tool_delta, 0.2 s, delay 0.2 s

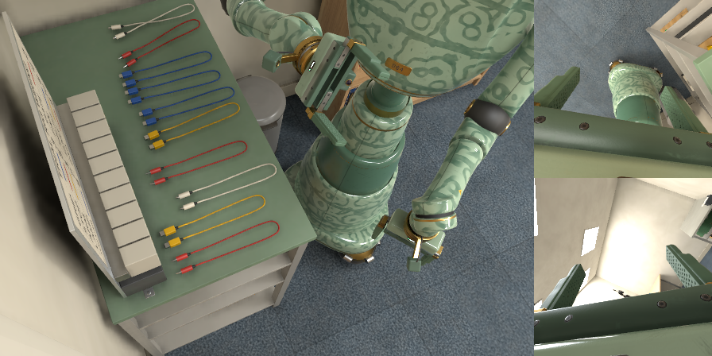R 180 598 416, 38 -29 -88, -36 82 -44, 110. L 386 1059 358, 0 100 0, -87 0 50, 110. Base. Camera 2041, 7 89 44, 100 -8 0

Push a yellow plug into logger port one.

R434524468469475615500 L500500500 B500500500
